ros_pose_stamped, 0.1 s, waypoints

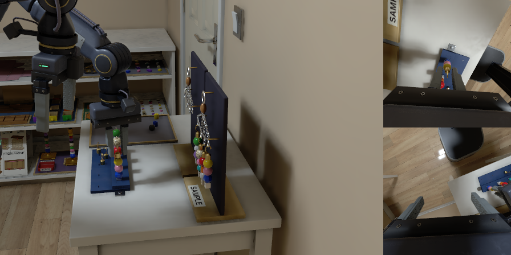R 377 -312 268, -11 2 -99, 30 95 -2, 110. L 486 -116 94, 0 0 -100, -97 -24 0, 21. Base. Camera 486 -1196 594, 15 91 -38, 99 -16 0
right_pose: {position: {x: 0.3766, y: -0.3121, z: 0.2679}, orientation: {x: -0.154, y: -0.986, z: 0.000, w: 0.058}}
right_gripper: {position: 0.1100}
left_pose: {position: {x: 0.4856, y: -0.1155, z: 0.0937}, orientation: {x: -0.788, y: 0.615, z: 0.002, w: 0.001}}
left_gripper: {position: 0.0211}
base: {forward: 0.0000, left: 0.0000, turn_left: 0.000}

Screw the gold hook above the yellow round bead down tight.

right_pose: {position: {x: 0.3767, y: -0.3112, z: 0.2681}, orientation: {x: -0.154, y: -0.986, z: 0.001, w: 0.058}}
left_pose: {position: {x: 0.4852, y: -0.1153, z: 0.0927}, orientation: {x: -0.813, y: 0.582, z: 0.001, w: 0.002}}
base: {forward: -0.0005, left: 0.0000, turn_left: 0.000}
